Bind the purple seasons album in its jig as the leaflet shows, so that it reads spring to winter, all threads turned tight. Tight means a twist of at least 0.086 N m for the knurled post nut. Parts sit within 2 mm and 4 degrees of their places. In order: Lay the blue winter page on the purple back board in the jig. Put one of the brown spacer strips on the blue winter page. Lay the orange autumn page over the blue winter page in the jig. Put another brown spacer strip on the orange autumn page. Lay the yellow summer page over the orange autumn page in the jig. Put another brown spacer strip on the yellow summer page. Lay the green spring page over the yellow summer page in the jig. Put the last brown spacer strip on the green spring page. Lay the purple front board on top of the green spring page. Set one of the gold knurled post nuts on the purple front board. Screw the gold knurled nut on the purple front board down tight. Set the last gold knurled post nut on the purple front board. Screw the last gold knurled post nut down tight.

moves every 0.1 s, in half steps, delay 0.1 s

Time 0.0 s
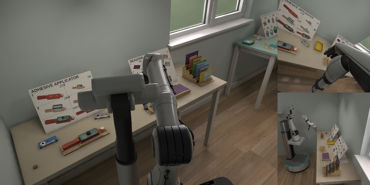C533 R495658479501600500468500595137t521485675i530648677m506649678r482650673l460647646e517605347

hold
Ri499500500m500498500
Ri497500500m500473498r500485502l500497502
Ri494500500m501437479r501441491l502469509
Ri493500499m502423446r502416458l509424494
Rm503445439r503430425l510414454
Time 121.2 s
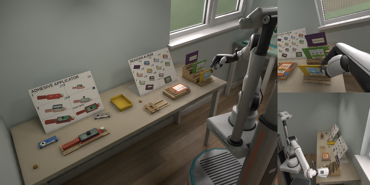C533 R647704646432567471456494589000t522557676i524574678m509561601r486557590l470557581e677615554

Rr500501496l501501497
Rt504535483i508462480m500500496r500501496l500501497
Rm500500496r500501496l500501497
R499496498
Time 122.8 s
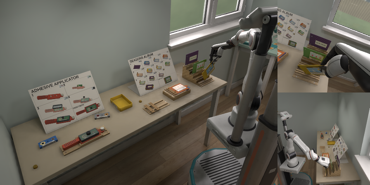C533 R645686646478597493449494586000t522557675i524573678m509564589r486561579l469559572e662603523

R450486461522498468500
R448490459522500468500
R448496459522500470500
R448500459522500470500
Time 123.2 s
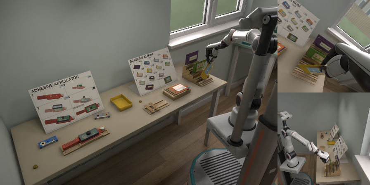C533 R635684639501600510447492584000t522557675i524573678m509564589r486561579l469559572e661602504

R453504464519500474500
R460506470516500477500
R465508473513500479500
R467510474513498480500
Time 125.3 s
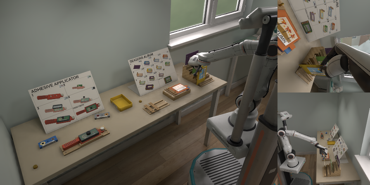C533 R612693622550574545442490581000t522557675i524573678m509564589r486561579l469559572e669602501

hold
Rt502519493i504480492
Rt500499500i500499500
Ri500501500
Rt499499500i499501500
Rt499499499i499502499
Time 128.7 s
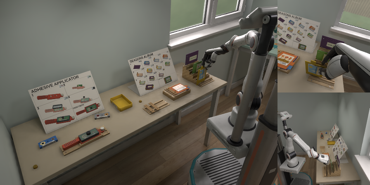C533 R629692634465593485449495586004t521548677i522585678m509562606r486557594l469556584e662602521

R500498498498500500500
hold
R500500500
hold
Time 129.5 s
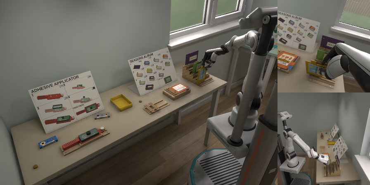C533 R628694633465593485449495586004t521548677i522585678m509562606r486557594l469556584e661602520

R495512488506502501500
R498508493
hold
hold
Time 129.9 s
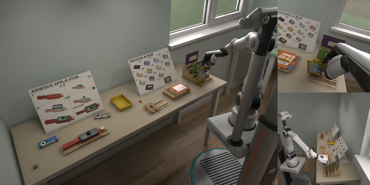C533 R628696632464593488450492586004t521548677i522585678m509562606r486557594l469556584e661602519

R500498498t500503500i500497500
Rt500505500i500495500
Rt500505500i501495500
Rt500505500i501494500
Rt500505500i501495500
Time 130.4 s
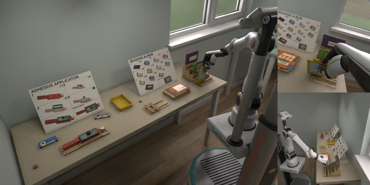C533 R628696632464593488450492586000t521553677i523580678m509562606r486557594l469556584e661602518

Rt500505500i501494500
Rt501507497i501492497m500500499
Rt502521491i504477490m500500496r500500497l501500497
Rt504535484i507465482m500499495r500500496l501501496
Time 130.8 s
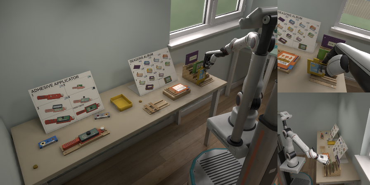C533 R628696632464593488450492586000t521555677i523577679m509562605r486557593l469556584e661602518

Rt504539482i507463480m500500495r500500496
R500496500t505538482i507463480m500500495r500500496l501501496
R499486498t505538482m500500495r500500496
R495474495m500500496r500501496l500501497
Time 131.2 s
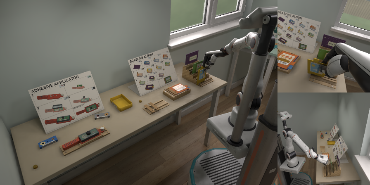C533 R627695632464593488450492586000t521557676i524576678m509562598r486557588l470557579e661602518

R481462485m500500496r500501496l500501497
R465456473m500500496r500501496l500501497
R450454461m500500496r499501496l500501497
R439454455498500501500
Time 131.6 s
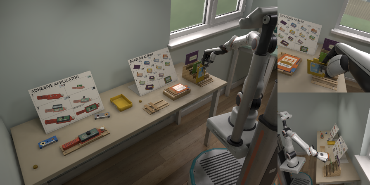C533 R622688628465593488450492586000t521557676i524576678m509562593r486558583l470558575e660602509

R442462457493502502500m500501497r499502498l500501498
R455474466489508504500
R472490481483514504500m500502498r500502498
R483502492476518505500
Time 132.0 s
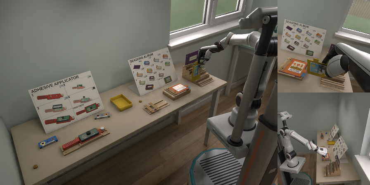C533 R610680620463591484454496589000t521557676i524576678m509563590r486560581l469560573e661602502

R490508498472522506500
R492510498470522505500
R492512498470522505500
R492514498472524506500
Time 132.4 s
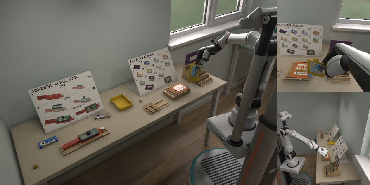C533 R608682618456585472469515594000t521557676i524576678m509564589r486560580l469560572e661602506

R493512496472524506500
R495512497472522504500
R494512499472522504500
R495512497472522504500
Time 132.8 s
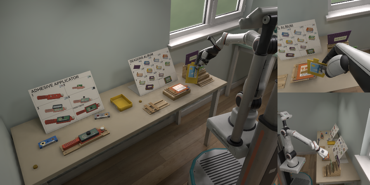C533 R605685617447576464485534593000t521557676i524576678m509564589r486560580l469560572e660602511

R495516495470522503500
R493520496472522506500
R493524496472522506500
R495526497470524503500
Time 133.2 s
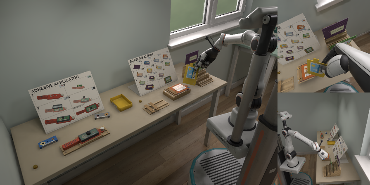C533 R603688616437565458499553585000t521557676i524576678m509564589r486560580l469560572e660602516

R495526495472524504500
R493526494472522504500
R493526494472522506500
R493526494472522506500
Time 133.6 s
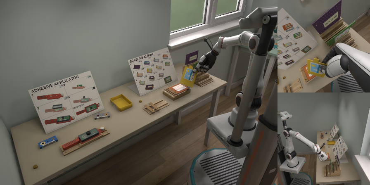C533 R601694615427554457511571570000t521557676i524576678m509564589r486560580l469560572e659602521

R496526493472522504500
R496526493470522503500
R493526494470524505500
R493526494472524506500
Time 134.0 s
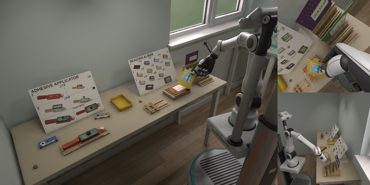C533 R599699614418542461519585550000t521557676i524576678m509564589r486560580l469560572e659603526

R494526492472522504500
R494526490472522504500
R492526490472522506500
R494524492474522504500
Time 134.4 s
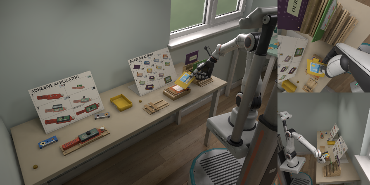C533 R597704613410531469523594526000t521557676i524576678m509564589r486560580l469560572e658604530

R495520495477518503500
R496516493481514504500
R497510495487510503500t506537483
R499504498
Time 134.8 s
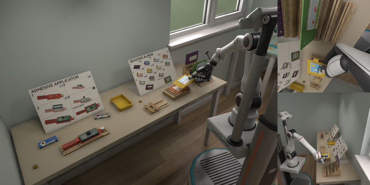C533 R595709612406523476522597507000t521557676i524576678m509564589r486560580l469560572e658605534

R500500498498502500500
R500500498
hold
hold
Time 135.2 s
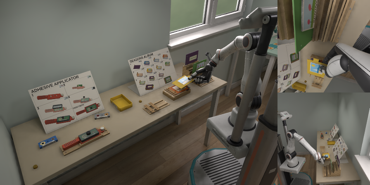C533 R595709612405523478523597505000t522557676i524576678m509564589r486560580l469560572e658605534

hold
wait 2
R490500489498500501500
R476500480
R467500474498502501500
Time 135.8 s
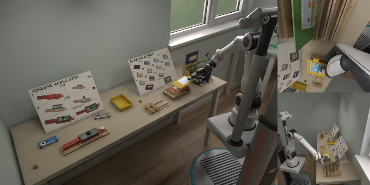C533 R592709610405522477522597504000t522557676i524576678m509564589r486560580l469560572e657605533

R466498471496502501500
R470500472
R473500477498500500500
R481502483498500500500
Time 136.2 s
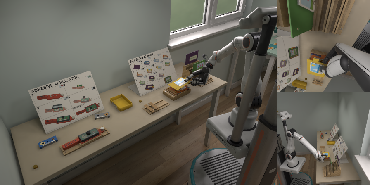C533 R585709605405522478522598502000t522557676i524576678m509564589r486560580l469560572e656604530

R490504491
R495506495
R499506498
R500504498
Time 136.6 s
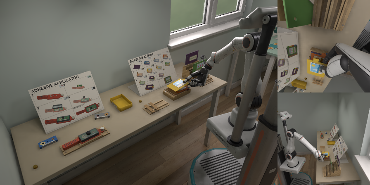C533 R583711603405522477522598501000t522557676i524576678m509564589r486560580l469560572e656604530

R502504500
R502504500
R502504500
R500502498502500499500
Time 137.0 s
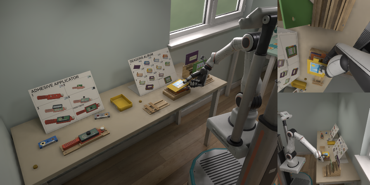C533 R583712604405522477522598501000t522557676i524576678m509564589r486560580l469560572e656604531

R500500498503500497500
R500496498503502495500
R499496498503500495500
hold
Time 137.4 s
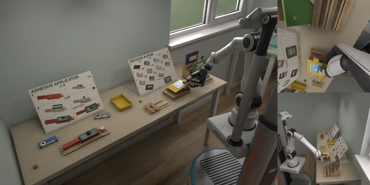C533 R583712603406525478525597504000t522557676i524576678m509564589r486560580l469560572e656604529

R500500498
hold
hold
R500496498506502493500
R499496498509502488500t505529488i505471487
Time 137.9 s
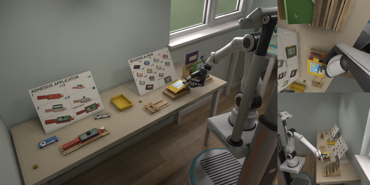C533 R583712603406526478526596504000t522557676i524576678m509564589r486560580l469560572e656603527

R499496498508500492500t502510497i502490497
R499498498t500499500i500501500
Rt500499500
Rt500498499i500501499
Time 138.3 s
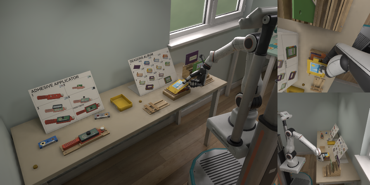C533 R583712603407532480531595509000t522555676i524578679m509564589r486560580l469560572e656603525

Ri500501499
Rt500496500i499504500
Ri499504500
R504498501t500498500
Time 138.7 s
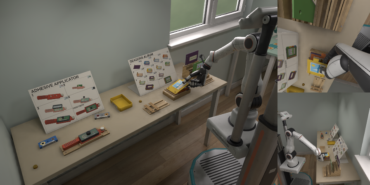C533 R583712603407532480531595509000t521552676i523581678m509564589r486560580l469560572e656603525

R512498503i500501500
R522498503i500499500
R532498506i500499500
R537498507t500496501i499503500m500500503r501499502l500499502
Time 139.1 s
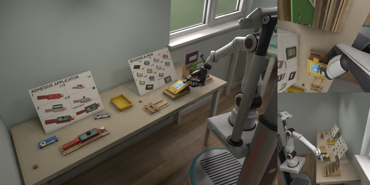C533 R586712604407532480531595508001t522551675i523582678m509564589r486560580l469560572e657603525

R534492506502496499500t500490501i499510500m500496506r501496505l499499505
R526484504507490496500t500484501i499515500m500500508r500498508l500498505
R516474502514482493500t500482500i499518500m500497508l501497508
R507466498518476492500t500482500i499518500m499500510r499499503
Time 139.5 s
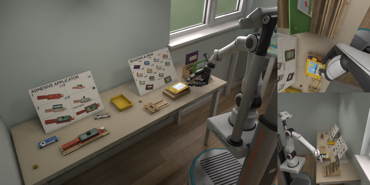C533 R593710605409535477532594514019t521539677i522595678m510562596r487557586l468558577e658603523

R496464493522474493500t500482500i499518500r500500503l500501504
R484466488523472491500t500482500i500517500r500500503l501500503
R470474478523472491500t500482500i500517500m500501502r500501504
R459482472523472491500t500482500i500517500r500500503l501499501
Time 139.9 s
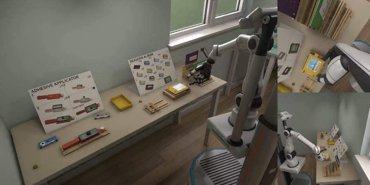C533 R591703602418545466533587536053t521516677i521618678m509561605r486557590l469556583e659602517

R453488464523472491500t500484500i500515500r500500503l500499501
R450490461523472491500
R448490461524472493500i500504500
R448490461522472493500l501500500
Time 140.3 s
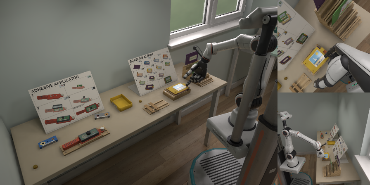C533 R581701594430558458529577557080t521497677i521635678m509562605r486557594l469555585e660602511

R446490458523474491500
R448492461523474491500
R448490459522472493500
R448490459522472493500
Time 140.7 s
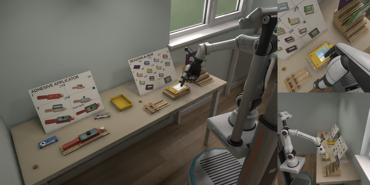C533 R570700586444570456520563575081t521497677i521636678m509562606r486557594l470555585e662602508

R446492458524472493500
R446494460522472493500
R446498460522474493500
R445504462522474493500
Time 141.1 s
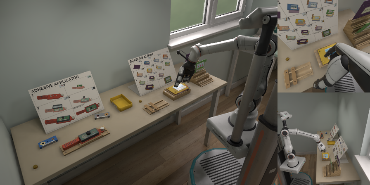C533 R558700577459581459506548588081t521497677i521636678m509562606r486557594l470555585e662602509

R443510464522472493500
R442514466522472493500
R441514463522472493500
R441514461522472493500
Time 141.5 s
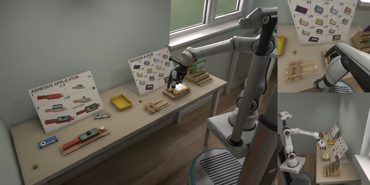C533 R546703570473590467489532594081t521497677i521636678m509562606r486557594l470555585e656602512

R441514463522474493500
R445516464522474493500
R443516464522472493500
R443516464522472493500
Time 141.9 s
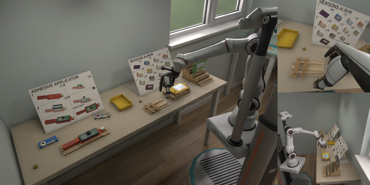C533 R533707562486597479471516594081t521497677i521636678m509562606r486557594l470555585e647603515

R445516464522472493500
R451520466522474493500
R459530472520476494500
R470542478517478496500
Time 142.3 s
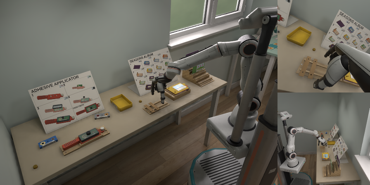C533 R522711555496600494452503588081t521497677i521636678m509562606r486557594l470555585e637605515

R483544486513482497500
R492538492509488498500
R499522498506494499500
R502508499
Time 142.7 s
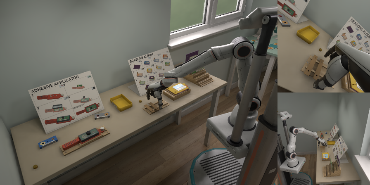C533 R518720553500600503442498581081t521497677i521636678m509562606r486557594l470555585e631607514

hold
hold
hold
hold
R502504500
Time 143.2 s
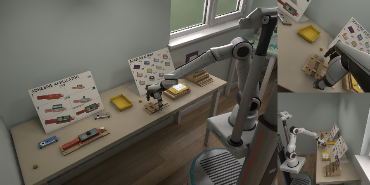C533 R518721553499600503442497581081t521497677i521636678m509562606r486557594l470555585e632606514

R501510502
R501516502498498501500
R502516500
R502516500
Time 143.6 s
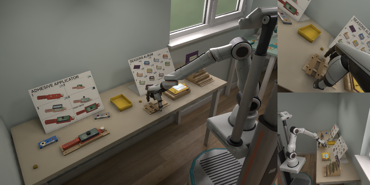C533 R518724553499600502441497581081t521497677i521636678m509562606r486557594l470555585e630607515

R502512500
R502506500
hold
hold
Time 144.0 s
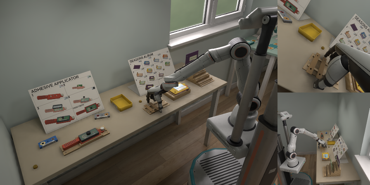C533 R518726553499600502441497581080t521497677i521635678m509562606r486557594l470555585e629607515

Rt500503500i500498500
Rt500505500i500496500
Rt500505500i500496500
Rt500505500i500496500
Rt500505500i500496500
Rt500505500i500496500
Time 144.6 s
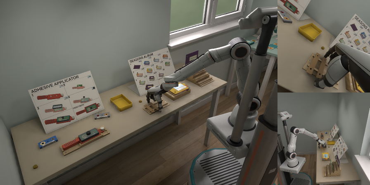C533 R518726553498600502441497581071t522504677i521630678m509562606r486557594l470555585e630607515

Rt499500500i500501500
Rt500503500i500497500m500500499r500500499l500500499
Rt500507501i500492501m500499495r500500496l500500496
Rl501500496
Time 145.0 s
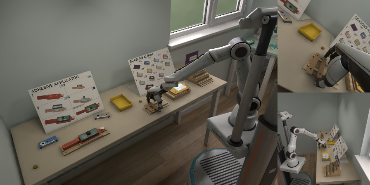C533 R518726553498600502441497581069t521505677i521629678m509562604r486557592l470555583e630607515

Rt500508500m500500495r500500496l501501496
R505488503i501493500m500500495r500500496l501501496
R510474509r499500496
R524462520m500500496r499501496l500501497
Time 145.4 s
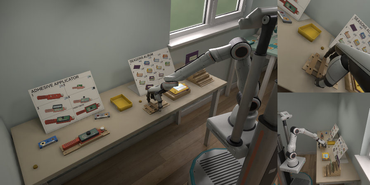C533 R519723554498600502441497581068t521506676i522628678m509561597r486557587l470556578e631607515

R537456536t501507501m500500496r500501496l500501497
R551452551
R561454562m500500496r500501496l500501497
R570462568
